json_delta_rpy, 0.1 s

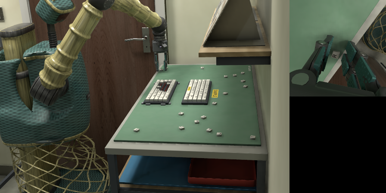R 584 158 35, 0 0 -100, -99 -14 0, 30. Base. Camera 804 -1936 600, -14 93 -33, 99 13 -7

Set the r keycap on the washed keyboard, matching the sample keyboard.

{"arm": {"position": {"x": 0.1, "y": 0.0, "z": -1.0}, "rotation": {"roll": 0.0, "pitch": 0.1, "yaw": -0.2}}}
